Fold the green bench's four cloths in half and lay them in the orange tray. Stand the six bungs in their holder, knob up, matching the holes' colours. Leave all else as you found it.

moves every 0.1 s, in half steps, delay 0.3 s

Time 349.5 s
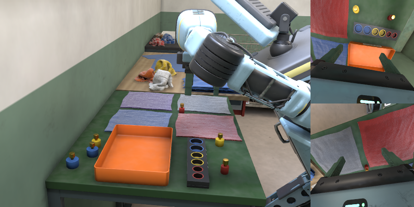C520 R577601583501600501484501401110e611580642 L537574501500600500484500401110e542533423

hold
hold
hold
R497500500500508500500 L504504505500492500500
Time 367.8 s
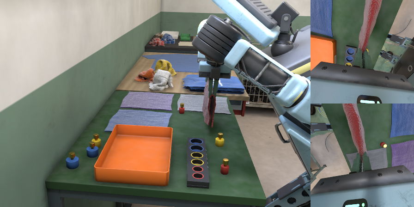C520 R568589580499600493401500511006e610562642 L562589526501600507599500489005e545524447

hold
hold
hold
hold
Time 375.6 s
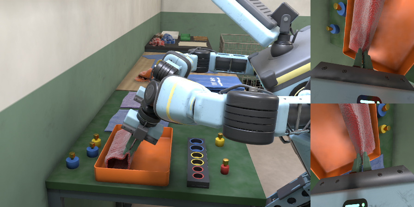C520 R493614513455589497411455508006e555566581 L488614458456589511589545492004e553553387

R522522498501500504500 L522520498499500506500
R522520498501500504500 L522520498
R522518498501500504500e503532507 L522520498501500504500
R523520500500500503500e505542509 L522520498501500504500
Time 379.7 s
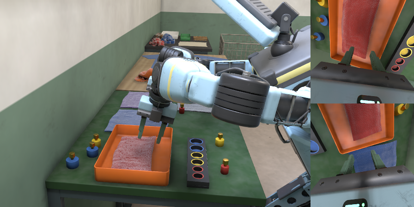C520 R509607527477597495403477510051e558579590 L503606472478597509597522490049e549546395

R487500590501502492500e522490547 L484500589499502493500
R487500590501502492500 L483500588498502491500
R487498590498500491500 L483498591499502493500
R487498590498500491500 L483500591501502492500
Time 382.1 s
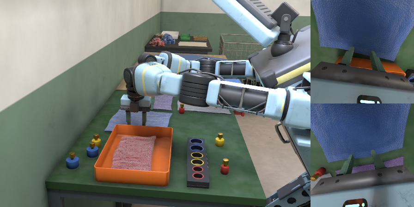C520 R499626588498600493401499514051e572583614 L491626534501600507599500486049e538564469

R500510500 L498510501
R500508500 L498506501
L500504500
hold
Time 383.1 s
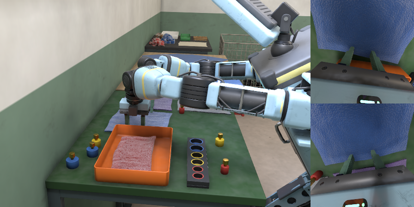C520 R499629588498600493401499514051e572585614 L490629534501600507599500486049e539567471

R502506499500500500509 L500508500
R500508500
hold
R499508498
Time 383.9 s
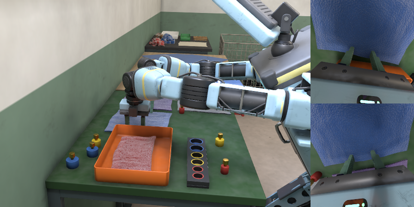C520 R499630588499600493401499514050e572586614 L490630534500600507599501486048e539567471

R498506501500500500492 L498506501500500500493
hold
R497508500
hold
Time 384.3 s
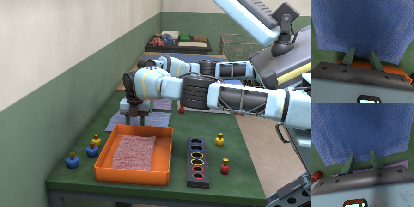C520 R499630588499600493401500514038e572586613 L490630534500600507599501486039e539567471

R500508500500500500494 L500508500502500499493
hold
L498508501499500498500
hold
R498508501500500500493 L500506500500500500493
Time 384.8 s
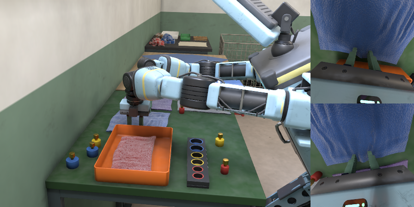C520 R499630588499600493401500514032e572586613 L490630534500600507599501486032e539567471

hold
L498508501
hold
R497508500500500500493 L498508501500500500494
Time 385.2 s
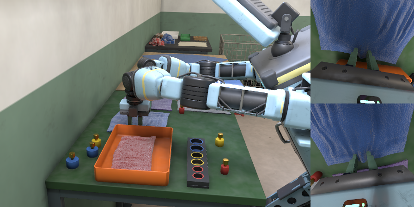C520 R499631588499600493401500514026e572586613 L490630534501600507599500486026e539567471

hold
hold
L500506500
R498508501500500500493 L500506500499500498492
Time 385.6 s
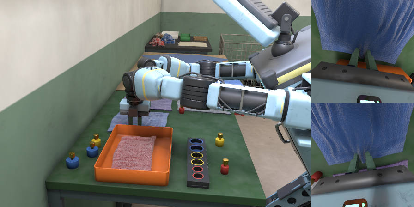C520 R499631588499600493401500514020e572586613 L490630534501600507599500486021e539567471

L498508501
L498508501500500500500
hold
R500508500500500500493 L497508500500500500493
R500508500500500500493 L497508500500500500493
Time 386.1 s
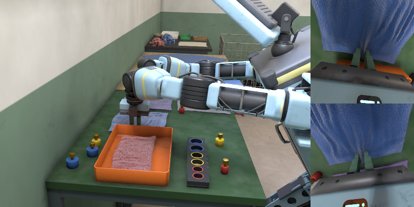C520 R499630588499600493401500514014e572586613 L490630534501600507599500486013e539567472

L500506500
hold
L498508501
R498508501499500498490 L498508501500500500490
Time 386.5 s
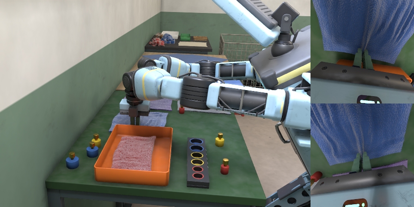C520 R499630588498600493401499514006e572586613 L490630534501600507599500486006e539567471

hold
hold
hold
hold
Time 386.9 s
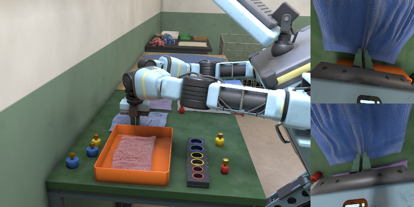C520 R499631588499600493401500514004e572586613 L490630534500600507599500486005e539567471

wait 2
R498494501 L498494501
R498480501 L498478501
R500460500 L500458500
R502446499 L502446499
R502440499502500503500 L500440497500500503500
R500440500503502507500 L499442498501502507500
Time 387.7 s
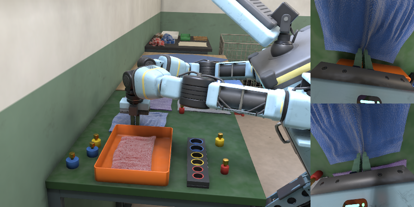C520 R498629588499600493401500514004e572585613 L490628534500600507599501486005e539566471

R501440502502502509500 L500442500502502509500
R501440502500500510500 L500442500502500509500
R501442502500500510500 L502442499500500510500
R500440500502502512500e507472512 L502442499502502512500
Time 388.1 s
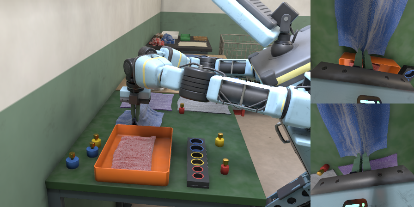C520 R499617588496600494401497514004e571580614 L490616534498600507599503486005e539559469

R502442499503502510500 L500442497502502512500
R500440497502502509500 L498440497502500512500
R499442496500500510500 L499442496502500512500
R498444494502500512500e505468506 L499444493502500512500
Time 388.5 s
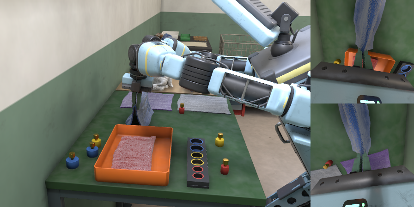C520 R499604588488599495402489515004e572575616 L490604534491599508598511485005e539551465

R497450487502500512500e505462506 L498452484500500510500
R496460475502500509500e498468497 L496460475502500509500
R493476462501498507500 L494476464502500506500
R490488452 L493486452501498504500
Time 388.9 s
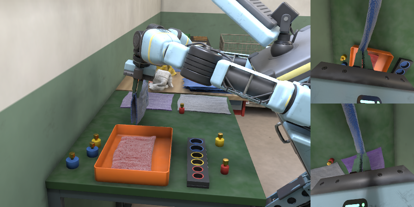C520 R498591587481598496403482515004e573569617 L490591533482598510597519485005e540544461

R489494448501498504500 L492494445500498503500
R489498445 L491500443500498503500
R488500443501498504500 L491502441500498503500
R487500442 L491500441500498503500e501492443
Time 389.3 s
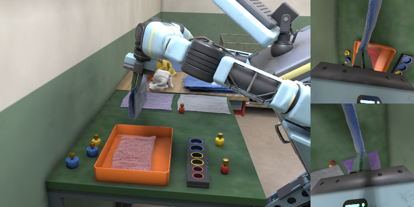C520 R497585579476597496404477514004e571565615 L489585526478597511596524486004e539539452

R488500440500498503500 L491500441500498503500e503492443
R489500442501498504500 L491500441500498503500e505494445
R488502443 L492500442500498503500
R487500442500498503500 L492500442500498503500
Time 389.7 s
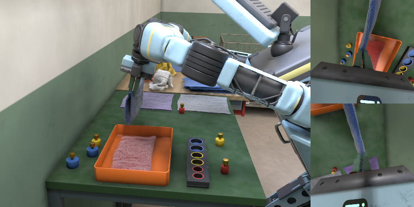C520 R494585567474597497404475513004e566564608 L487585513476596510596526487005e538538440

R487500442500498503500 L491500441500498503500
R489500442501500504500 L489500442
R489500442501498504500e486492463 L489500442501498504500
R488500443e487490462 L492500442
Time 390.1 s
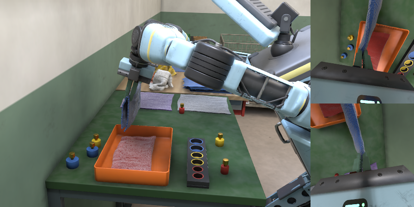C520 R492585555472596496404473512004e562564600 L485585501474596510595528488004e539538428

R488500443500498503500e488492459 L492500442501498504500
R488500443501498504500e488492459 L491502441
R488500440 L491500441500498503500
R489502442500500503500 L491502441500498503500
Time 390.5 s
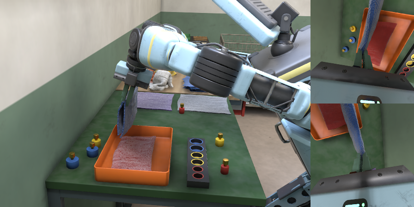C520 R489585542470595496405471511004e558562591 L483585488471595510595530489004e541538417

R488496443501498504500 L491496443
R488500443501498504500 L491502443500498503500
R488504446501498504500 L490504446500498503500e518504462
R488510450 L491510451501498504500e517502466
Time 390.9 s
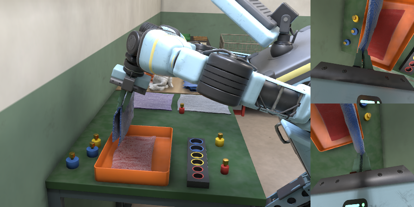C520 R486585530468595496405469510004e555561581 L481585475469595510594532490004e544540408

R490522462500498503500 L492520461e513512469
R489534473499498506500 L490532472500500503500e507520477
R489542486 L490542485500500503500e500522487
R491540492 L491542492e499516493
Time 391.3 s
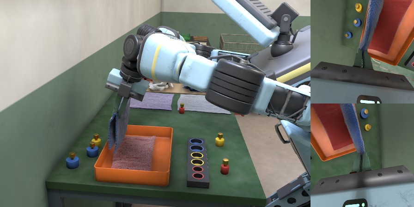C520 R484586518466594497406467509004e554560571 L479586464467594510594534492004e548541400

R493532495 L493532495
R496522498 L496522498
R497512500501500502500 L497512500500500503500
hold
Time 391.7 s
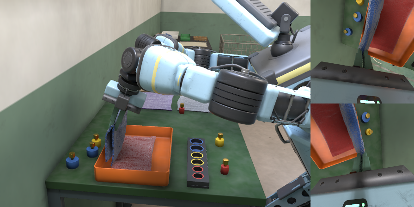C520 R482594514465593496407465508004e553564568 L477594460466593510593535492004e548545396

hold
hold
hold
hold
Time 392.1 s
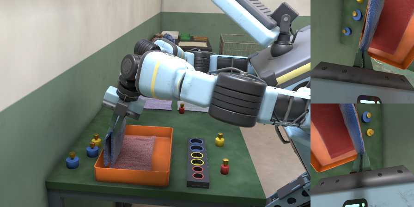C520 R481597514464593496407464508004e553566568 L476597459465593510593536492004e548547396

hold
hold
hold
hold
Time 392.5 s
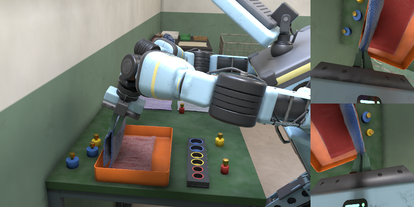C520 R481597514464593496407464508004e553566568 L476597459465593510593536492004e548547396

hold
hold
hold
hold
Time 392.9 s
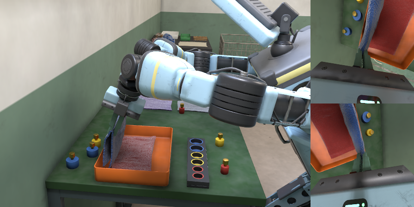C520 R481597514464593496407464508004e553566568 L476597459465593510593536492004e548547396

hold
hold
hold
hold
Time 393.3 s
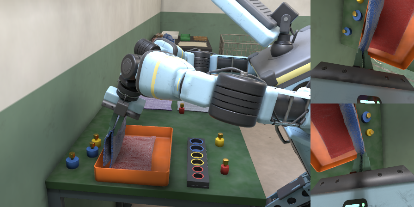C520 R481597514464593496407464508004e553566568 L476597459465593510593536492004e548547396

R498506501500500503500 L497506500
R496512501 L494512499501500502500
R496518501500500503500 L497518500501500504500
R500520500501500504500 L502522499
R510522500 L510524497500500503500
R517522499500500503500 L517522499500500503500
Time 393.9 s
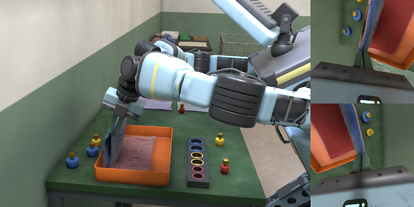C520 R481598514463593496407464508004e553567569 L476598459464593510593536492004e548547396

R522520498500500503500 L522520498501500504500
R523520500501500504500 L522518498501500504500
R522520498501500504500 L522518498501500504500
R522518498501500504500 L522520498501500504500
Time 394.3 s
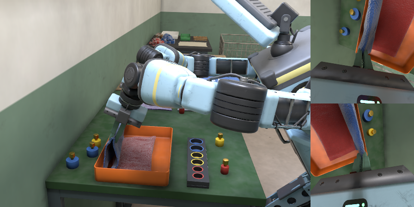C520 R482603514461592497408461508004e553570571 L477603459462592510592539491004e548549394

R522518498501500504500 L523520497501500504500
R522518498501500504500 L523518497499498506500
R523520500501500504500 L522518498
R523520500501500504500 L522520498500500503500
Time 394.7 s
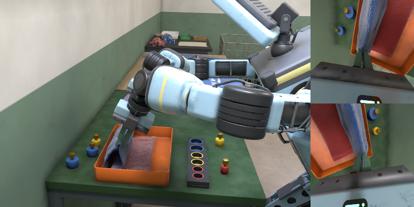C520 R487607513458591497409459508004e554574575 L482607459459591511591541492004e551551390

R522520498501500504500 L522520498501500504500
R520518499499502506500 L520520497499500506500
R522520498 L520518497499500506500
R522520498501500504500 L522518498501500504500
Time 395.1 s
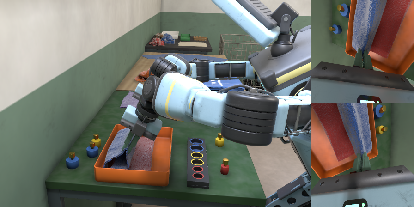C520 R492611513455589497411456507004e555578579 L487611458457590511589544492004e553553387

R520518499501500504500 L522520498501500504500e508502491
R522518498501500504500 L522520498501500504500
R522520498501500504500 L522518498499500506500
R522520498501500504500 L523520497
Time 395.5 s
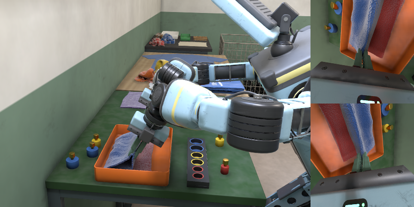C520 R497615512453588498412453508004e556581581 L492615458454588511588547492004e554555384

R522518498501500504500 L523520497501500504500
R523518500501500504500e508524507 L522518498501500504500
R520518499501500504500e509532505 L519516498501500504500
R517516499500500503500e510532503 L517514499500500503500
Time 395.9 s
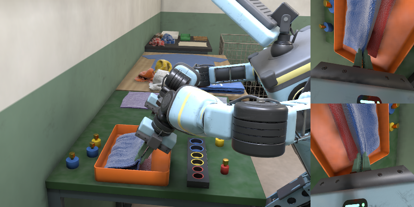C520 R501619512450586498414450508004e557584583 L496619457451587511586550492004e556556382

R512512498500500503500e508526501 L513512500500500503500
R507506499e506518501 L507508499
Re504514499
hold
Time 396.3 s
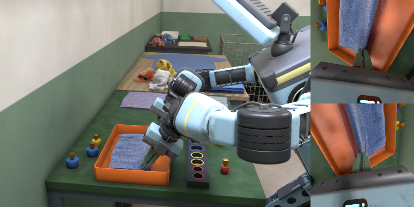C520 R506623512448585498415448507004e559590584 L501623457449585512585552493004e558558380

R500500500
L502500499
R500500500500500500510 L502500499498500501510
R503496500 L502496499
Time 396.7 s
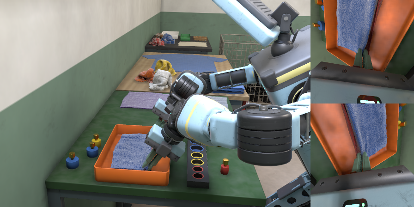C520 R507624511447585498415447507004e560593584 L502624457448585512585553492004e558559380

R503494500501500502520 L502494499500500500516
R504492499 L503492500
R506492498500500500504 L506492501500500500504
R510490500499500498500 L510490500
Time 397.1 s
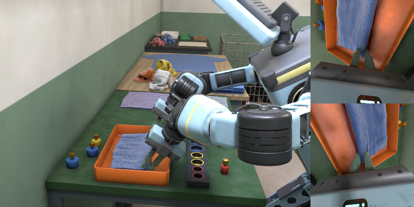C520 R507624511447585498415448507014e560593584 L502624457448585511584553492014e558559380

R513488500499500496504 L514488499499500496504
R517482499499500493500 L517482499499500493500
R519474498500500490506 L519474498500500490506
R519464498500500487500 L517464499500500487500
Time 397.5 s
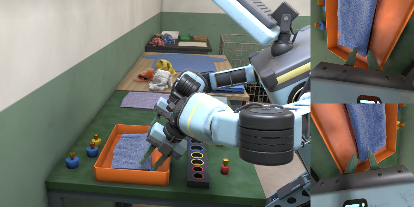C520 R508622511447585498415447507032e560593584 L503622457448585511584553492032e559558379

R514456499499500483506e488470489 L514456499499500483506
R504452499497500480500e487464487 L504452499498500478500
R497450500498500478500 L498452501497500477500
R491458502498500478500 L491456502498500478500
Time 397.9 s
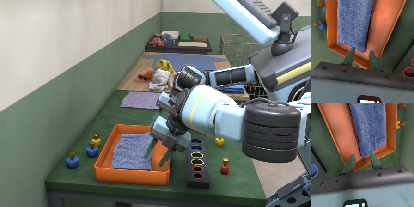C520 R512616511453588498412453508042e559590583 L507616456454588511588547492042e560556379

R488466502498500481500 L488466502499500483500
R492480499498500488500 L491482502500500490500
R497494500500500497503 L497494500499500496503
hold
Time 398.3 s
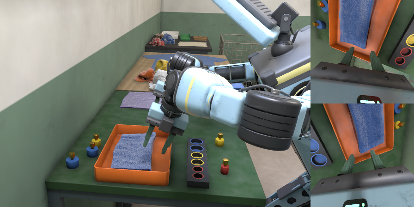C520 R512606511467594496406468508048e556583579 L507606456469594510594532492048e559550381

R500500500
hold
hold
hold
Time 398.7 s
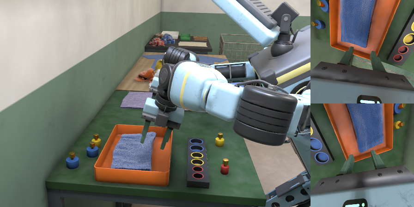C520 R511604511472596496404472509051e555581578 L506604456473596509596527492051e557549383

B500496500
B500492500
B501487500
B501483500
B501479500
B501476500
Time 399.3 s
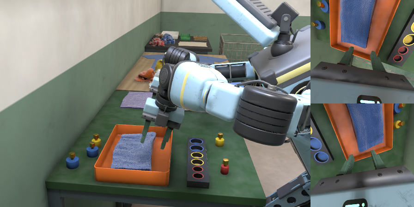C520 R511604512472596496404472508051e556581579 L506604458473596509596528492051e558549384

B502473500
B502470500
B502467500
B502465500
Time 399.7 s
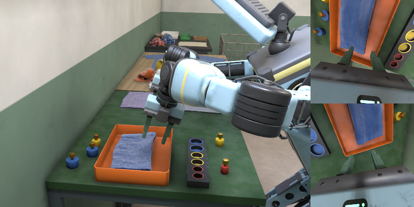C520 R512604521472596496404472509051e557581588 L507604466473596509596528492051e559549393

B502464500
B502462500
B502462500
B502462500
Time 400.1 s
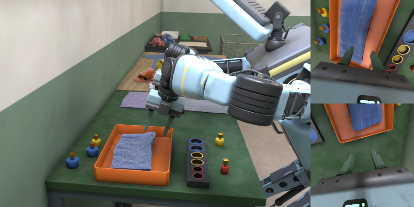C520 R513604535472596496404472509051e558581602 L508604480473596509596528492051e560549407

B502462500
L500500500 B502462500
B502464499
B502466499
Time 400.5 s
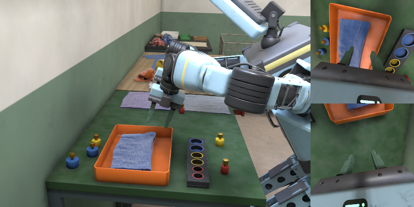C520 R515604551472596496404472509051e560581618 L510604497473596509596528492051e562549423

B502468500
B502471501
B501474500
B501477500
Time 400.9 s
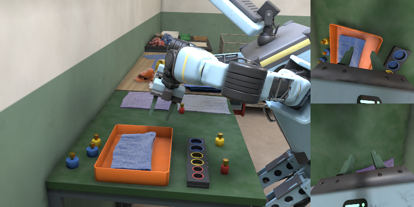C520 R517604567472596496404472509051e562581634 L512604513473596509596528491051e563549439

B501480500
B501484500
B501489500
B500493500
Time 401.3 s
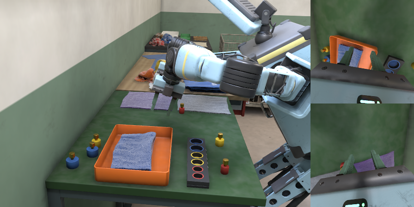C520 R518604578472596496404472509051e563581645 L513604524473596509596528491051e565549450

hold
hold
hold
hold
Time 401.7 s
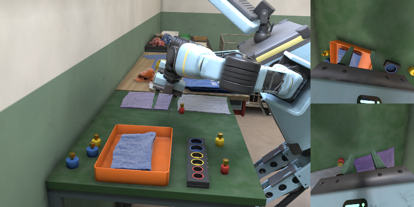C520 R519604584472596496404472509051e563581650 L514604529473596509596528492051e565549455

hold
hold
R496500521500500497500 L496500521500500497500
R492502542499500496500 L491502543499500496500
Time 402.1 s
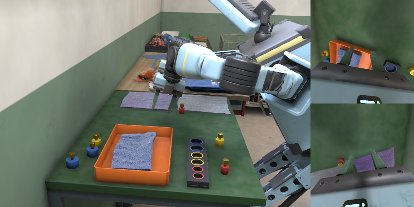C520 R519604584472596496404472509051e563581650 L514604529473596509596528492051e565549455

R487504567498500494500 L487502567498500494500
R484504582499500493500e515500557 L484504579499500493500
R484502589500502490500e518480567 L482504586500500490500
R484502589500502490500e520478566 L483502588500500490500
